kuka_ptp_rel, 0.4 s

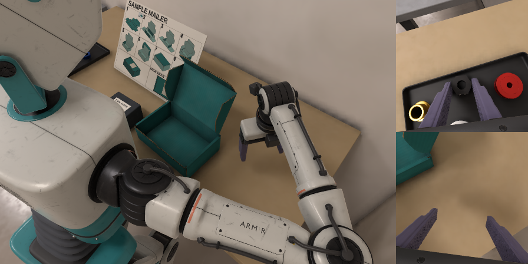R joints 73 84 -64 126 87 -91 1, 382 -364 141, 18 0 -98, 63 -76 11, 100. L joints 89 57 -115 49 79 -58 71, 552 677 22, 16 44 -88, 94 -35 0, 41. Torso joints 312. Base. Camera -92 -424 790, 54 31 -78, 49 -87 0

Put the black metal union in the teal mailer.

R: PTP_REL {A1 -0.04, A2 0.10, A3 -0.02, A4 0.02, A5 0.01, A6 0.09, A7 -0.06}
L: PTP_REL {A1 6.78, A2 3.45, A3 1.15, A4 6.88, A5 -3.12, A6 -6.51, A7 -0.10}
L: GRIP(1.1)
